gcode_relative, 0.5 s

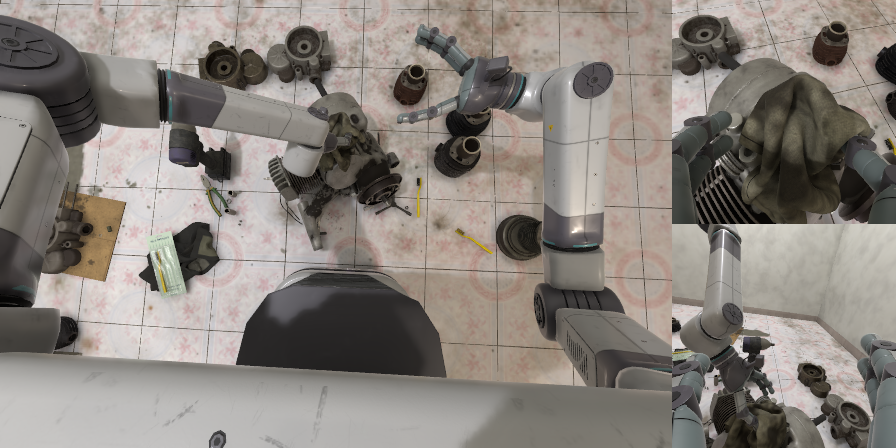R 654 -120 618, 19 98 -7, 96 -17 23, 126, tips 0 -75 146, 12 74 147, -12 74 147. L 674 51 358, 63 -21 -75, -31 -95 1, 90, tips 0 54 146, 12 -53 147, -12 -53 147. Camera 332 3 1055, 9 3 -100, 4 -100 -3

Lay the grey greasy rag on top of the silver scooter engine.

T2 G91 G1 X-1.2 Y1.0 Z56.2 A0.0 B0.0 C0.0 S124.1
T2 M100 (thumb) 0.0 15.2 0.4
T2 M100 (index) 0.0 -15.4 0.2
T2 M100 (middle) 0.0 -15.7 0.1
